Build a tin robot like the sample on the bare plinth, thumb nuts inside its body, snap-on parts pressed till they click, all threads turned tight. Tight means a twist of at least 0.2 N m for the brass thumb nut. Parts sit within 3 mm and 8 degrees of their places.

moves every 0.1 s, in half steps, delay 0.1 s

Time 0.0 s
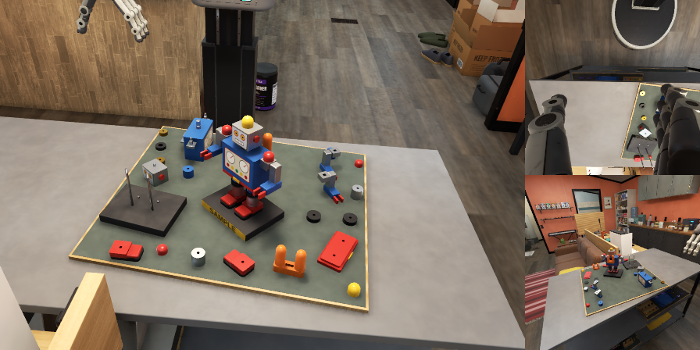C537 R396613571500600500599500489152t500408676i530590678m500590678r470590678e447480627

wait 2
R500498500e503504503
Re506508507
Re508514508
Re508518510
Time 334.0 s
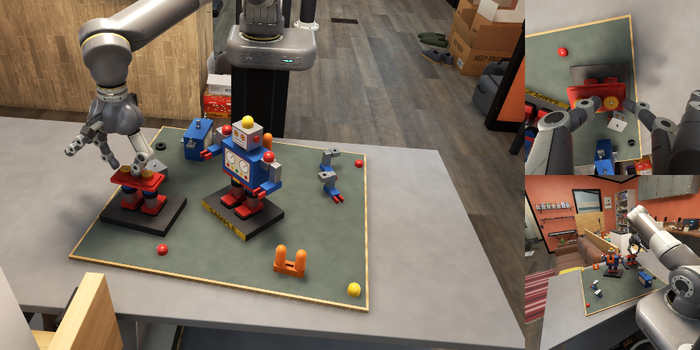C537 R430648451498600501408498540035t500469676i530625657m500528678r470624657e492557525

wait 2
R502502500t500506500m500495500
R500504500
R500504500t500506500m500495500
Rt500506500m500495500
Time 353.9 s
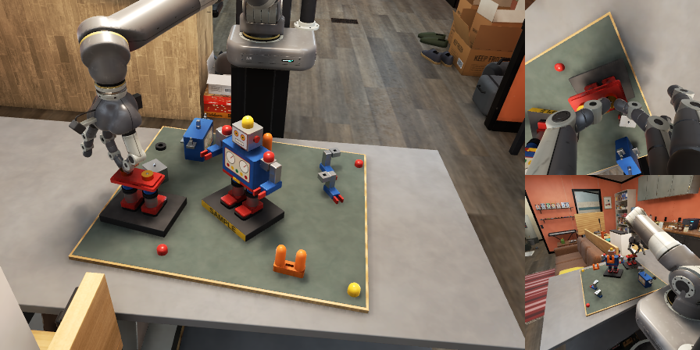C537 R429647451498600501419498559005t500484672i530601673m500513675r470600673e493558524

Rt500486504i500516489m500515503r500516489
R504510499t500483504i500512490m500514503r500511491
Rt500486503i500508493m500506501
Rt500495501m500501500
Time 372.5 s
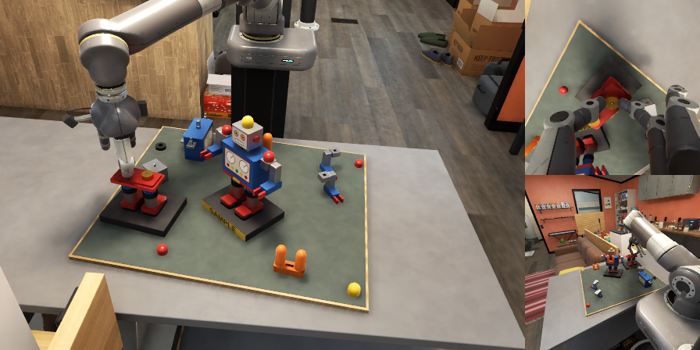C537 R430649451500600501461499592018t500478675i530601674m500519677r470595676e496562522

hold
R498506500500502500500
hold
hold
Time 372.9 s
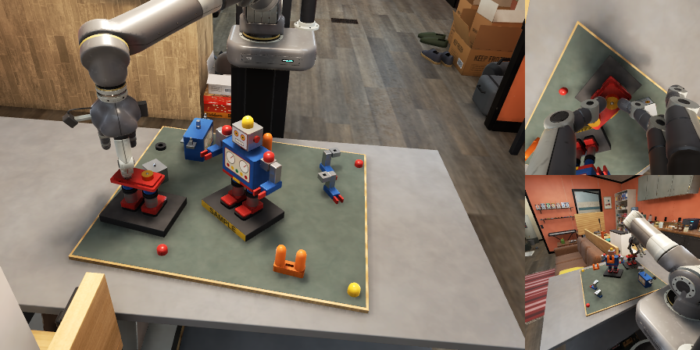C537 R430649451499600502462498593018t500478675i530601674m500519678r470595676e496562522

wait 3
R498506500500512500500
R498506500500520500500
R500506500502514500500
R500506500502506500500
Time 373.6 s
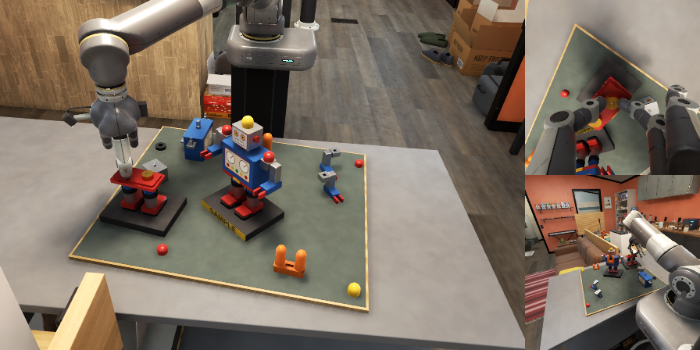C537 R430649451500600501469499595017t500478675i530601674m500519678r470595676e496562522

hold
R498508502t500517493i500507495m500473487r500501499
Rt500513495i500509495m500478491r500503498
Rt500510497i500510493m500484494r500506497
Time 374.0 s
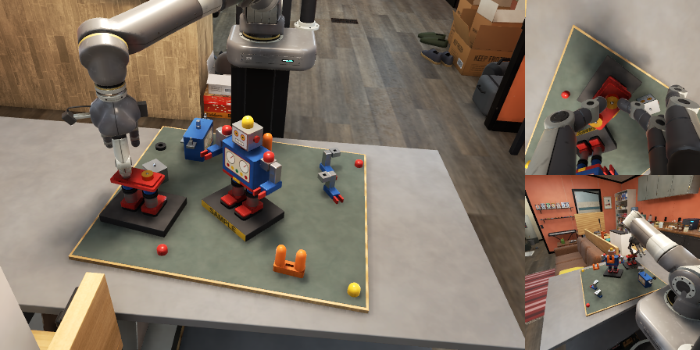C537 R430648451500600502470498595017t500478675i530602674m500518677r470595676e496563521

Rt500506498i500510493m500490497r500509495
Rt500504499m500494498r500511494
Ri500502498r500512493
Ri500502498r500510494
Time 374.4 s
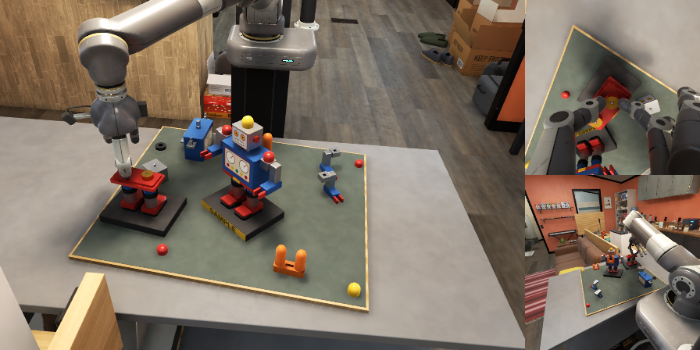C537 R430648451500600502471498596019t500477675i530612667m500519678r470606671e496563521

Ri500502498r500507495
Ri500503498r500504497
Ri500503498r500503498
hold
hold
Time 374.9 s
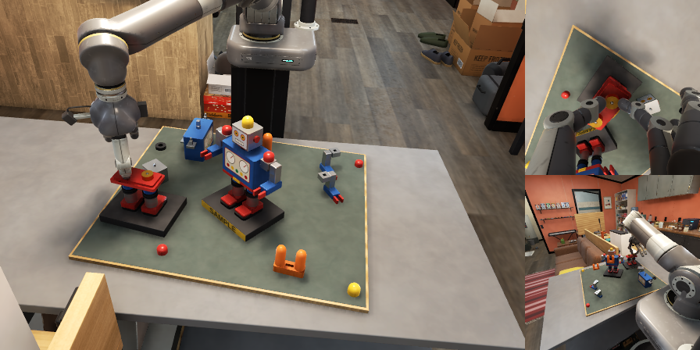C537 R430648451500600502471498596019t500477675i530616664m500519678r470616664e496563521

R500504500t500502499m500496499
R500500500t500501500i500499500m500499500r500499501
R498500500t500498500m500501500
R498498500t500497500m500503500
Rt500496500m500504500
R500498502500494500500t500496500i500501500m500504500
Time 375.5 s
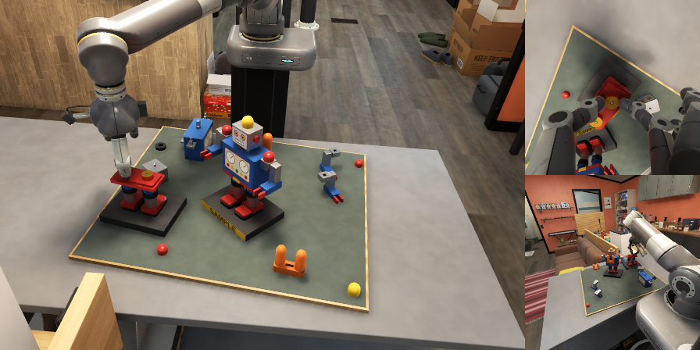C537 R430648451500600502471498596023t500475676i530614664m500522678r470615665e496563521

R500496502500456500500i500503498m500504500r500503498
R500496500500418500500i500506496r500506495
R500496498500402500500i500507495m500502500r500507494
R500496500500398500500t500499500i500506495
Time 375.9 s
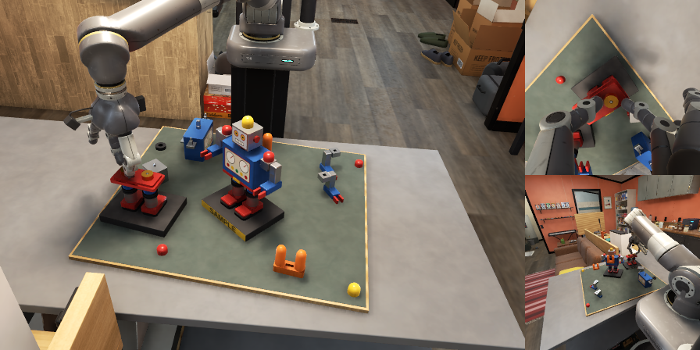C537 R430647451499600502434498575031t500472676i530619662m500526678r470619662e494560523

R502494500500398500500i500504497r500503497
R502496500500398500500
R500498500500400500500i500505496r500506494
R500500500500400500500i500503497e486484512
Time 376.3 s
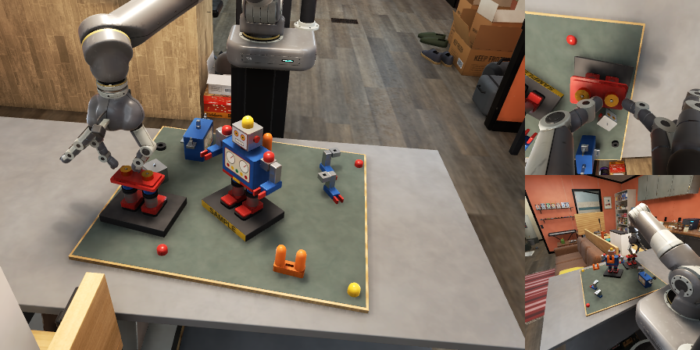C537 R430647451498600501400498506032t500471676i530622659m500526678r470617664e491555526

R500500500500398500500
R502500500500398500500
R500498500500400500500
R500500502500400500500
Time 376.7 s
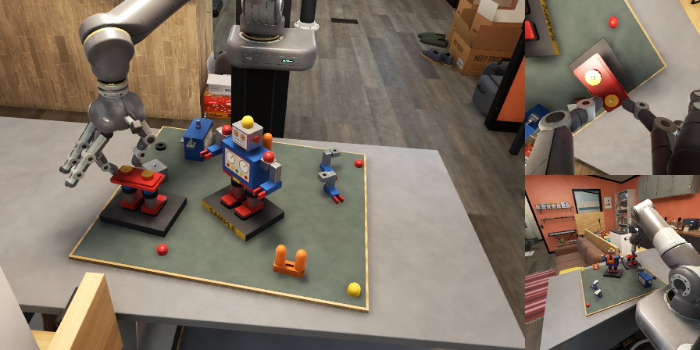C537 R430647451498600499425498434032t500471676i530625657m500527678r470619662e487551529

R500500502500400500500
R500500502500400500500
R498500500500400500500
R498502500500398500500
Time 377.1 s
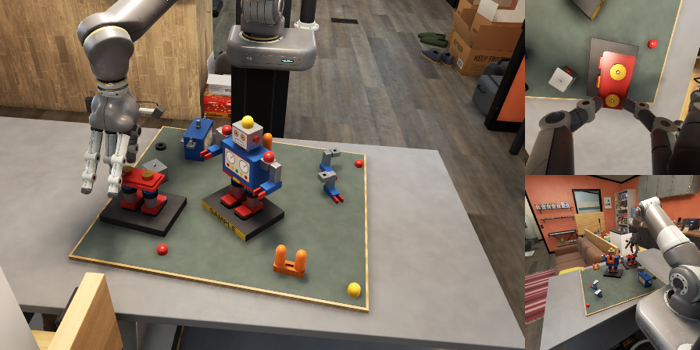C537 R430647451499600498493498400032t500471676i530625657m500527678r470619662e481548533

R500504500500398500500
R500504500500400500500
R500504500500400500500
R500504500502400500500
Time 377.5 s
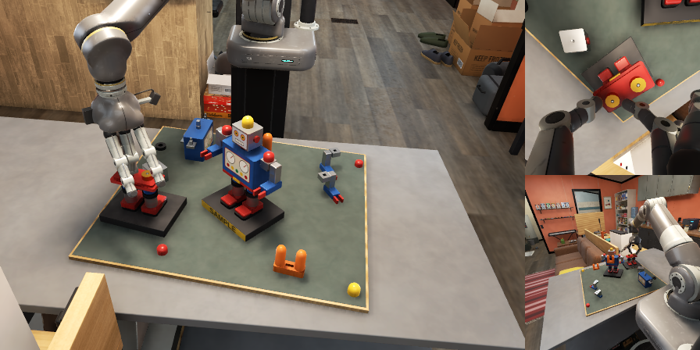C537 R430647451501600498566498425032t500471676i530625657m500527678r470619662e475548535

R500504500500400500500
R500504500500406500500
R500502502500442500500
R500500500500482500500
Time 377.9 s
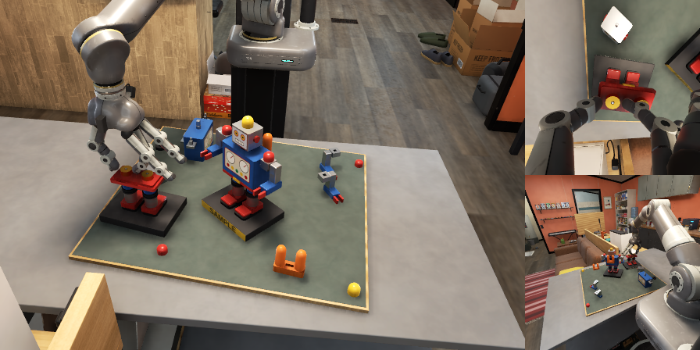C537 R430648451502600499599498487032t500471676i530625657m500527678r470619662e469550537

hold
hold
hold
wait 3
R502504500
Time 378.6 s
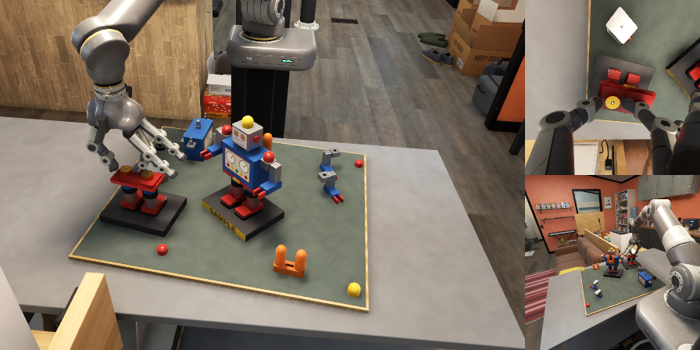C537 R430648451502600499599498489032t500471676i530625657m500527678r470619662e469550537

R502508500
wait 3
Rm500501501
Rt500505500m500496500
hold
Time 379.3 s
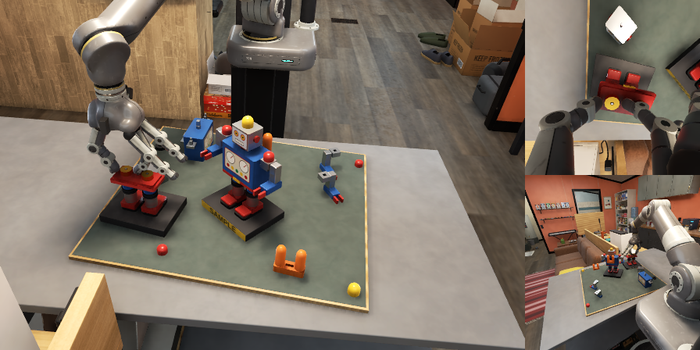C537 R430649451502600499599498489032t500471676i530625657m500526678r470619662e469550537

Rm500495500
Rt500505500m500496500
Rt500499500m500496500
Rt500499500m500496500
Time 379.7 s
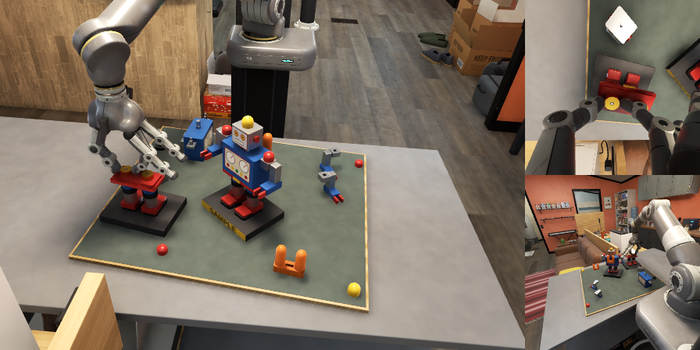C537 R430649451502600499599498489024t500475676i530625657m500522678r470619662e469550537

Rt500505498i500499501m500494498
Rt500515495i500494505m500481493r500502498
Rt500523491i500493506m500470486r500499501
Rt500524490i500492506m500467484r500495504
Rt500524490i500492506r500494504
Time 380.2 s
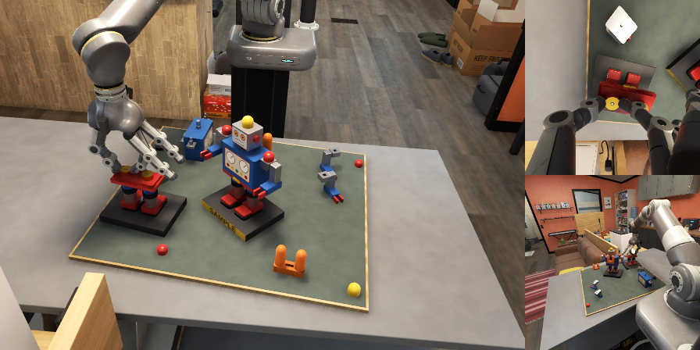C537 R430649451502600499599498489020t500476676i530619661m500520677r470616664e469550537

Ri500492506r500494504
Ri500492505r500494504
Ri500492505r500492505
Ri500492505
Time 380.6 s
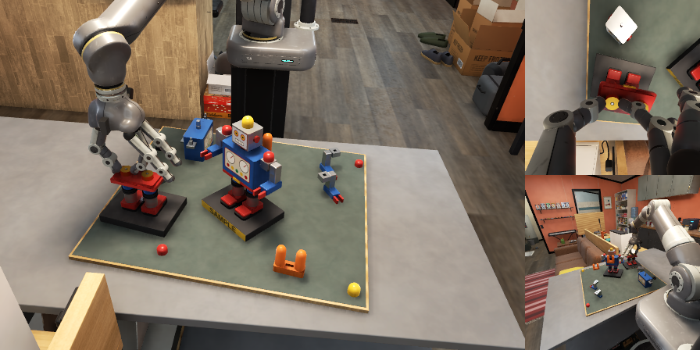C537 R430649451502600499599498489020t500476676i530610668m500520677r470609669e469550537

Ri500492505r500494503
Ri500492505r500496502
Ri500492504r500496502
Rr500495502
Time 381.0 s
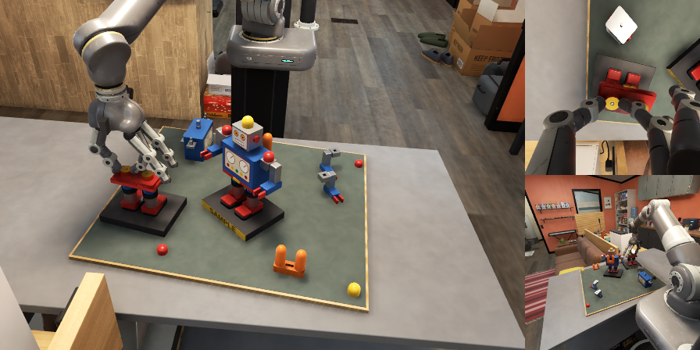C537 R430649451502600499599498489020t500476676i530600674m500520677r470602673e469550537

R500502500500508498500
R500502500500528498500i500497501r500496502e511500494
R500504500500530500500r500497501
R500504500500516500500
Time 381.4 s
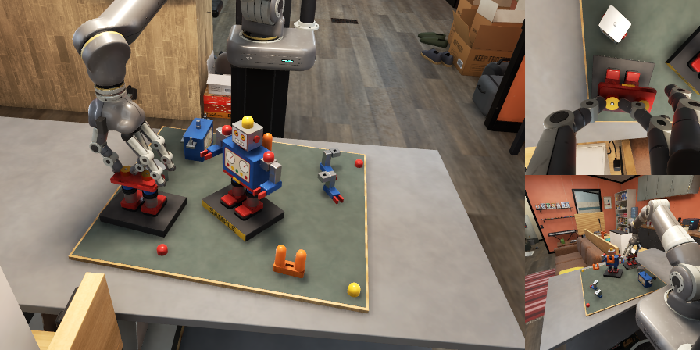C537 R430649451502600499597498476019t500477675i530595676m500520677r470597676e470550536

hold
hold
R500502500502514500500
R500502500502526500500
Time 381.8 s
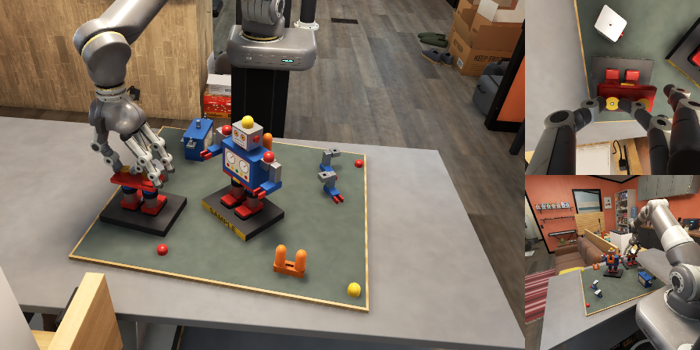C537 R430649451502600499596498471018t500478675i530594676m500519677r470594676e471550536

R500502500500520498500
hold
hold
hold
hold
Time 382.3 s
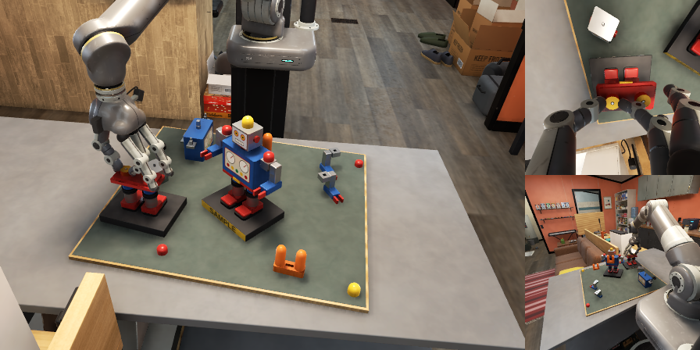C537 R430649451501600499592498462019t500477675i530594676m500520677r470594676e472550535

hold
R502500502t500512496m500483494
R502496502t500499500m500499500
Rt500499500m500501500
Rt500497500m500503500
Rt500497500m500503500
Rt500495500i500509496m500506500r500509496
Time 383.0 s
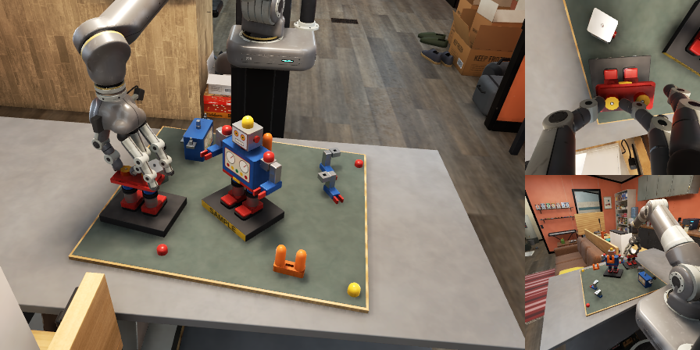C537 R430649451502600499592498461023t500475676i530594676m500522677r470594676e472550536

Rt500495500i500517491r500519490
Ri500517491r500520489
Rt500496500i500516489m500504501r500516489
Rt500489500i500515489m500512501r500511491
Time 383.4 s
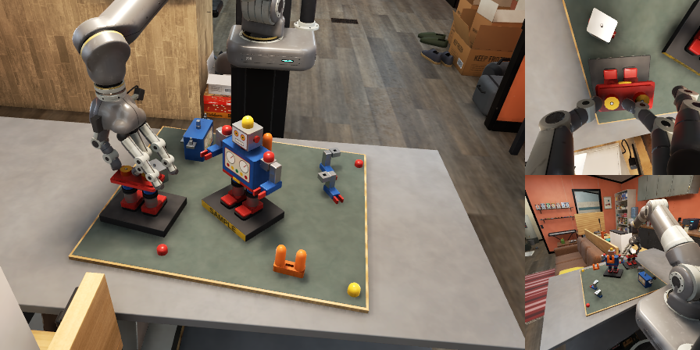C537 R430649451502600499592498461034t500470676i530608669m500527677r470611668e472550536

Rt500483500i500512491m500519501r500505496
R500500500m500522500r500506495
Ri500502498m500523500
Ri500501498m500522500r500505496
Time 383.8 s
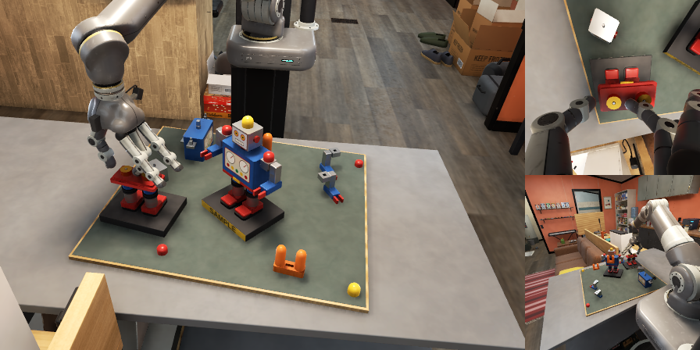C537 R429649451502600499592498460054t500457676i530623658m500534677r470618663e471550536

Ri500502498m500522500r500505496
Ri500504496m500523501r500505496
Ri500503497m500523501
Ri500505496m500524501
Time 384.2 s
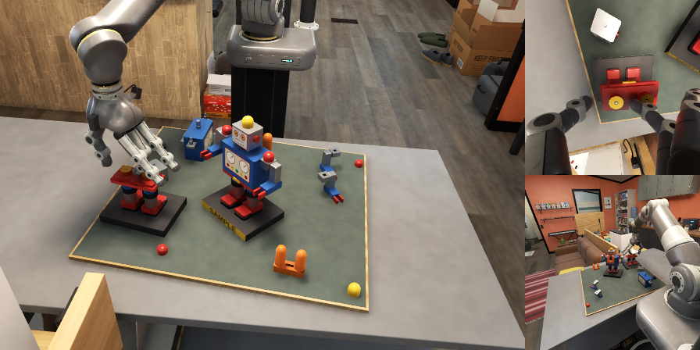C537 R428648452502600499592498460063t500453676i530621660m500539676r470623659e471550536

Ri500503497m500525501
Rm500526501
Ri500504496m500527501
Ri500503497m500528501
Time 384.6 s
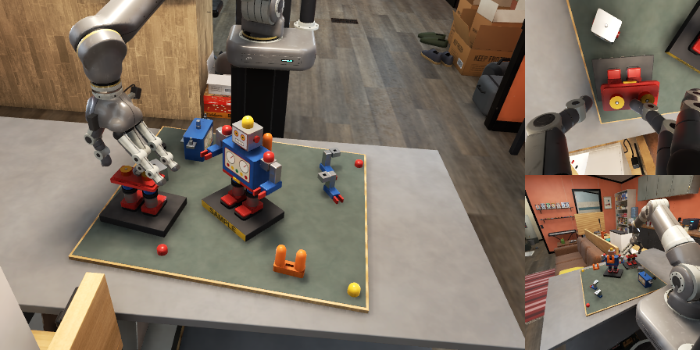C537 R428648452502600499592498460064t500453676i530621661m500540677r470624657e471550536

Rm500529500
Rm500530500
R519502495500500500500i500503497m500530500
R520496499500506500500m500531500
R523488506500514498500i500503497m500531499
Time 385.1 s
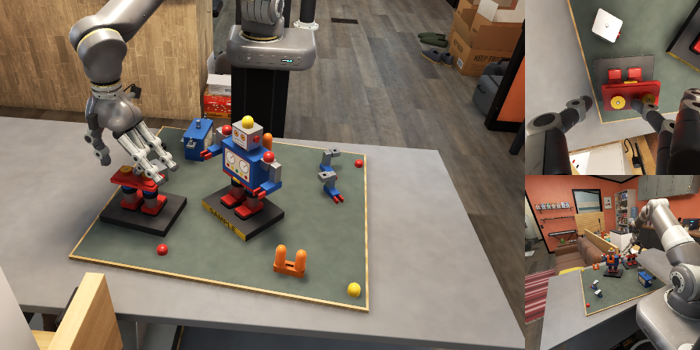C537 R428648452501600499591499459066t500453676i530619662m500542678r470624657e471549536

R530478523500528498500i500503497m500531499
R535472541502546500500i500503497m500529499
R530470560502566502500i500507494m500498500
R527472575500580500500m500479501
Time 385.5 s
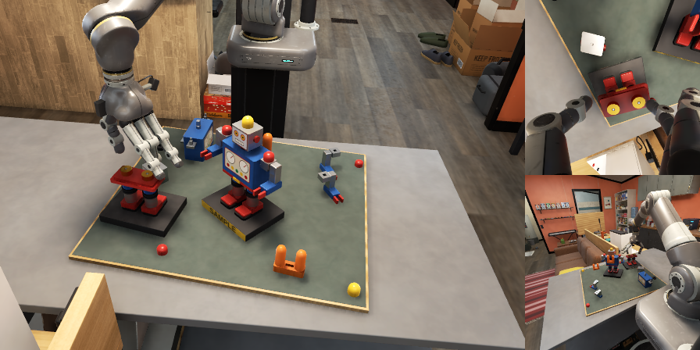C537 R434643458501600499576498435096t500453676i530617663m500572677r470624657e476541540

R529482580500584500500m500476501
R533494578502586500500i500503497m500484500
R534506573502586500500
R534512571502586498500
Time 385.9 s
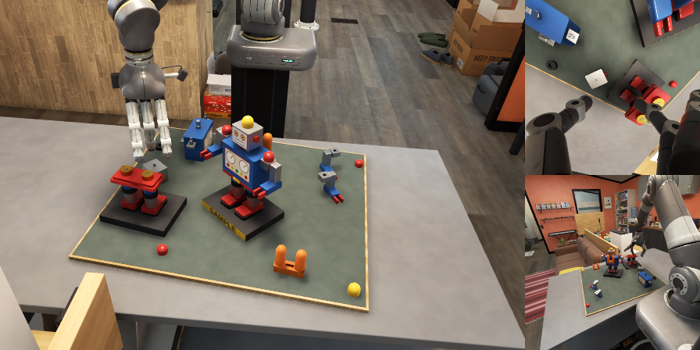C537 R441640476500600498521498402072t500453676i530624657m500548678r470624657e486527550

R534516571502586498500
R536516571504586499500
R538516571504584499500
R536518571502584500500
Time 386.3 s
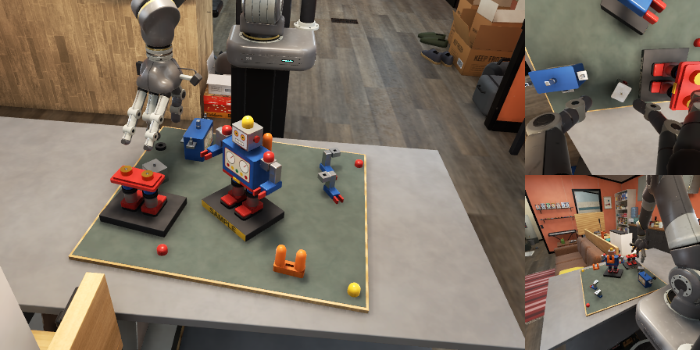C537 R448644492499600499456499410071t500452676i530625657m500546678r470624657e495519558

R534518571502586500500
R534516571502586498500
R534516571500586498500
R532516572502584500500
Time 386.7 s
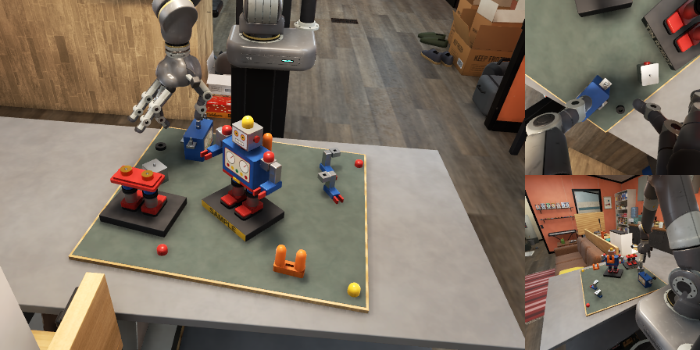C537 R456648508500600499410500457071t500452676i530625657m500546678r470624657e503514565

R531516564502576500500e530488523
R527514552502564500500
R518510537502546500500
R510506525500528500500
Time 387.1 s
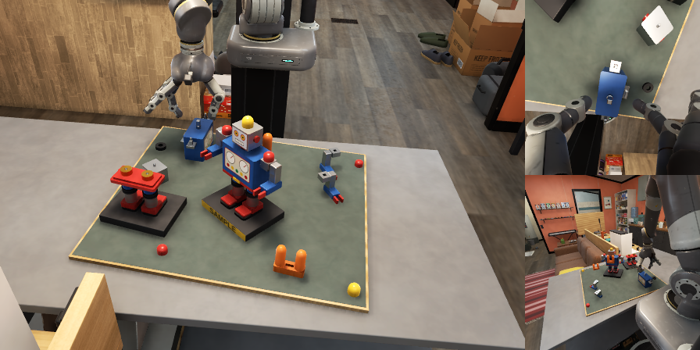C537 R462651521500600500400500510070t500452676i530625657m500546678r470624657e509511571

R506502511500512500500
hold
hold
hold
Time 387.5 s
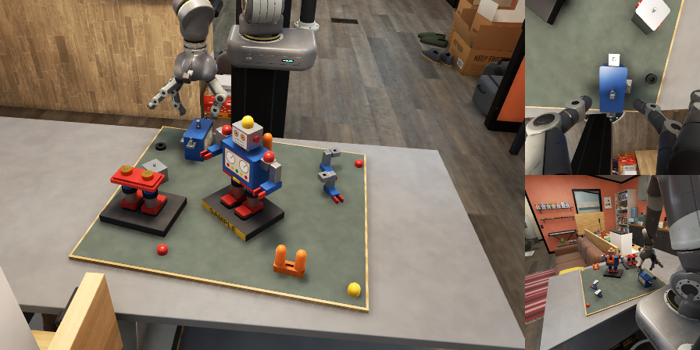C537 R463651523500600500402500519070t500452676i530625657m500546678r470624657e510510573

hold
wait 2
R500508500
R498518500
R498528500
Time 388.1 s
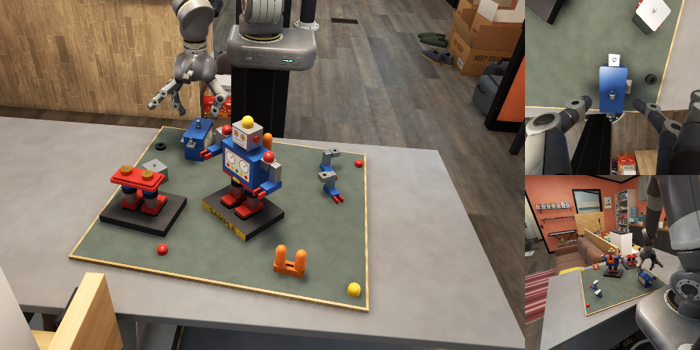C537 R463652523500600500402500518070t500452676i530625657m500546678r470624657e510511572

R500536500500502498500
R500542500
R500544500500500500500
R500538500
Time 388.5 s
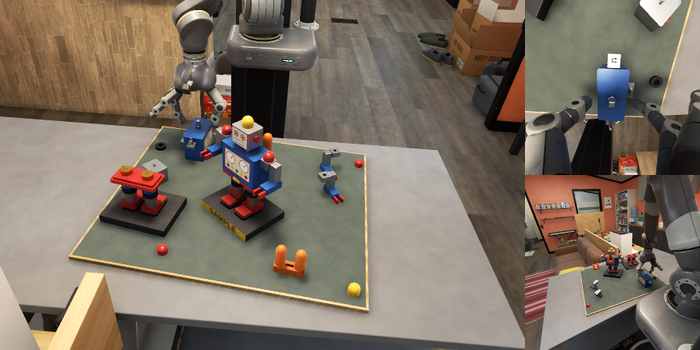C537 R463660523501600500402501519070t500452676i530625657m500546678r470624657e509514565

R500528500
R500518500
R500512500
hold
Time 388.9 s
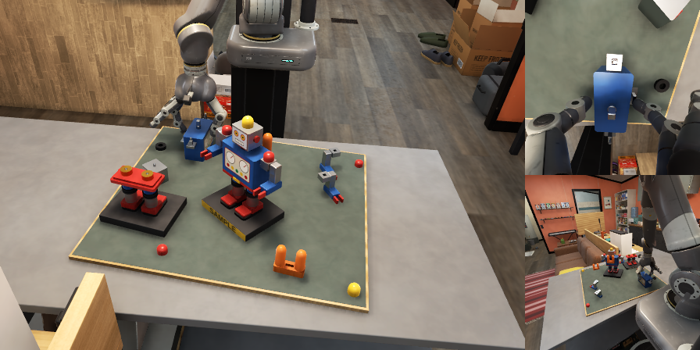C537 R463667523500600500402500518070t500452676i530625657m500546678r470624657e507517560

hold
hold
hold
Rt500505500m500495500
hold
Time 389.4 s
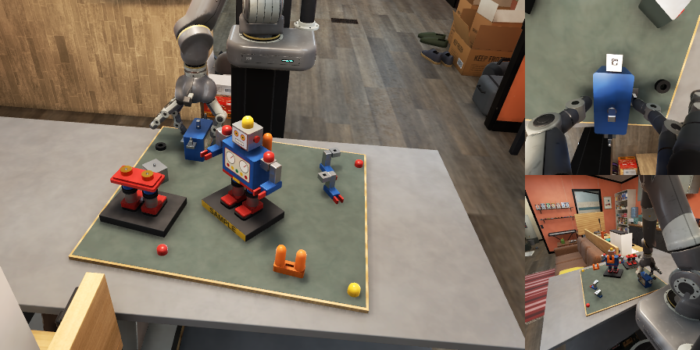C537 R463667523500600500402500519070t500452676i530625657m500546678r470624657e507517559

Rm500495500
Rt500505500m500500499
Rt500505500m500501500
Rt500501500m500498500
Rt500512497i500496503m500479496r500497502
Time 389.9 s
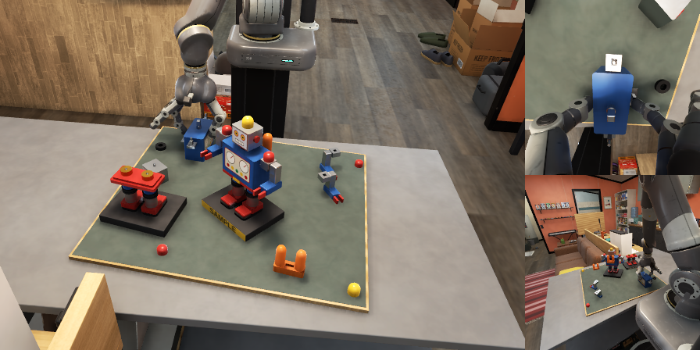C537 R463667523500600500402500519063t500458676i530625657m500545678r470624657e507517559

Rt500524493i500493506m500461488r500494505
Rt500533489i500493506m500449480r500493506
Ri500492506m500448480r500492506
Ri500492506m500447479r500492506
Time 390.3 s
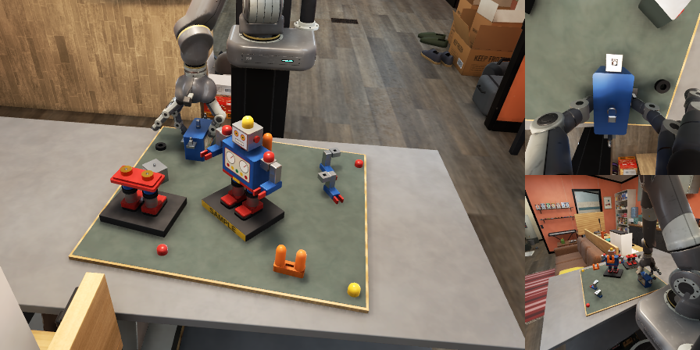C537 R463667523500600500402500519060t500461675i530618662m500544678r470619662e507517559

R500500500i500492506r500492506
Ri500492505r500492505
Ri500492505m500446478r500492505
R499494496500498500500i500492505r500492505
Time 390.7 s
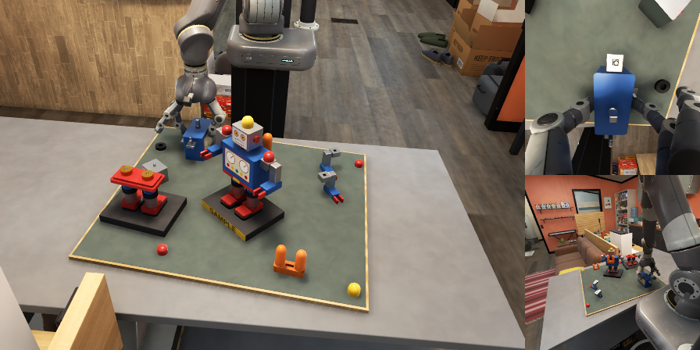C537 R463667523500600500402500519060t500461675i530608669m500544679r470608669e507517559

R496484490500494500500i500492505r500492505
R494470477500486500500i500492504r500493504
R489454457500472500500
R483442434502458500500
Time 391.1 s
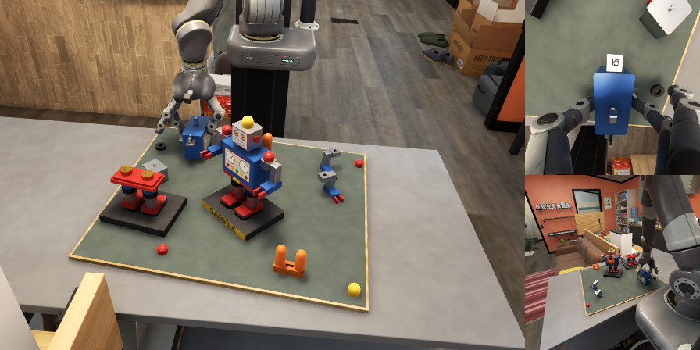C537 R462662519500600500401500510060t500461675i530599675m500544679r470600675e507516561

R478436415502446500500i500497501r500498500
R474434405500440500500
R473434401500438498500t500529491r500498501
R473434401500438500500r500498501
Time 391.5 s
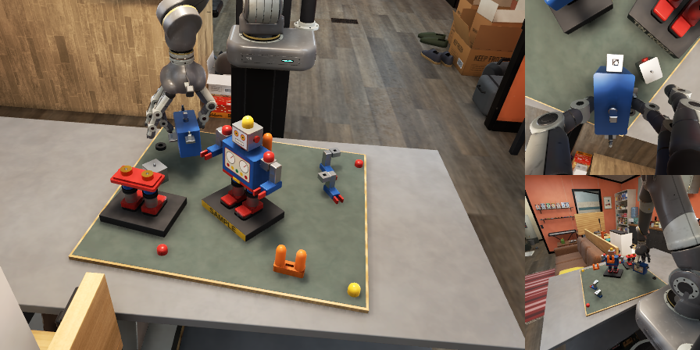C537 R457648500500600501405500468060t500461675i530595676m500544679r470597675e506517560

R473436401500438500500
R471438399500438500500
R467442400498440500500
R463454401498444500500
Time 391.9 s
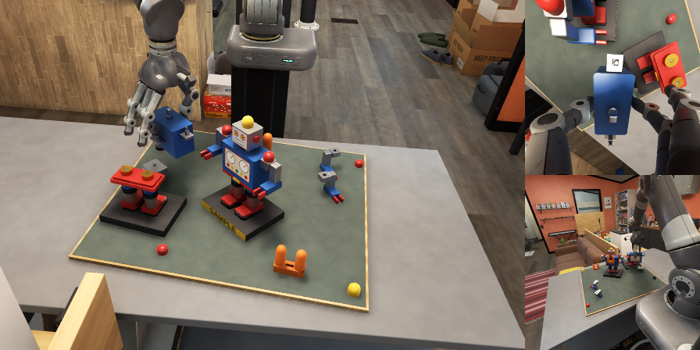C537 R451634478500600501431501428060t500461675i530595676m500544679r470595676e500522553

R457468400500448500500
R452486405500456500500
R452504417498464500500
R462510440496476501500
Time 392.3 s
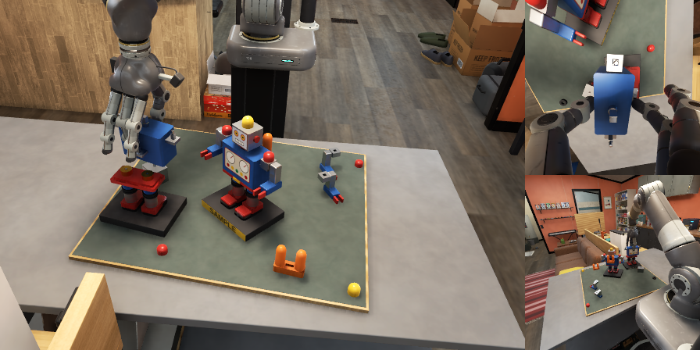C537 R441629457500600502462502408060t500461675i530595676m500544679r470595676e490535541

R477508461496486501500
R488504480498492500500
hold
hold
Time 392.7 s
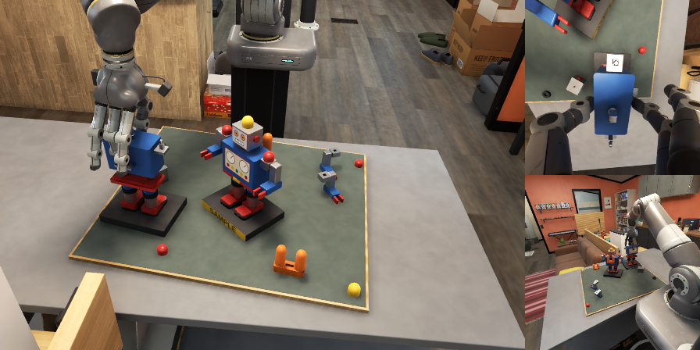C537 R437631449500600501472501404060t500461675i530595676m500544679r470595676e484545534

hold
hold
R500500500
hold
R500500500
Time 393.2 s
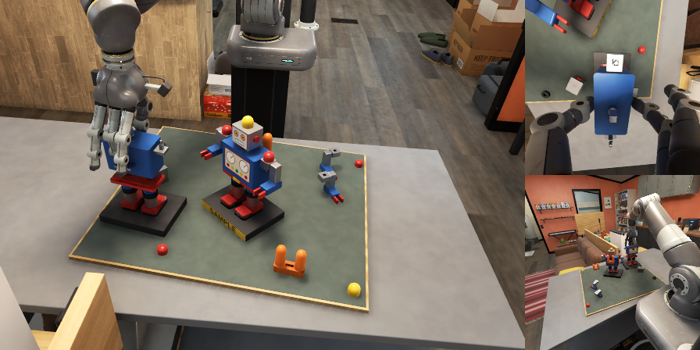C537 R436631449500600501472501404060t500461675i530595676m500544679r470595676e484545534

R500500498
hold
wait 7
R500496502
hold
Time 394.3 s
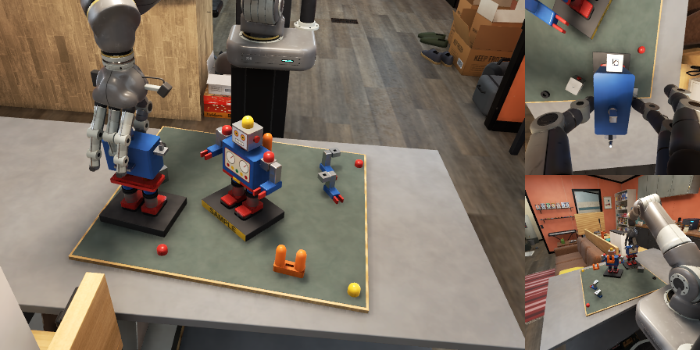C537 R436631449500600501471501404060t500461675i530595676m500544679r470595676e484545534

hold
hold
R500502500498500500500
R500504500496500501500
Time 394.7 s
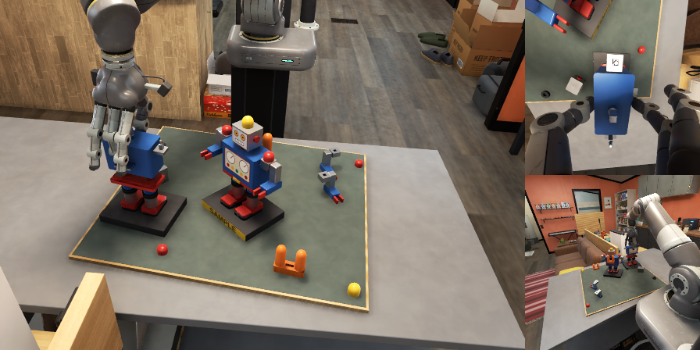C537 R436631449499600501471500404060t500461675i530595676m500544679r470595676e484545534

R500508500496500501500
R500512500496500501500
R500512500496500501500
R500514502496500501500
